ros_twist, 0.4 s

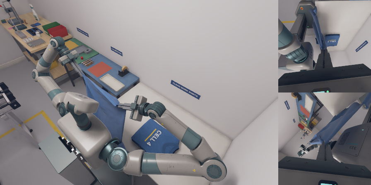R 275 -46 563, -13 87 -48, -81 -37 -45, 3. L 280 359 567, 6 -65 -75, 100 10 -1, 3. Base. Camera -59 -485 1276, 50 45 -74, 67 -75 0

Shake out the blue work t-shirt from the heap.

right_twist: {linear: {x: -0.001, y: 0.000, z: -0.001}, angular: {x: 0.00, y: 0.01, z: 0.00}}
right_gripper: {position: 0.000}
left_twist: {linear: {x: -0.002, y: 0.000, z: 0.000}, angular: {x: 0.00, y: 0.00, z: 0.00}}
left_gripper: {position: 0.000}
cmd_vel: {linear: {x: 0.132, y: 0.000}, angular: {z: 0.000}}
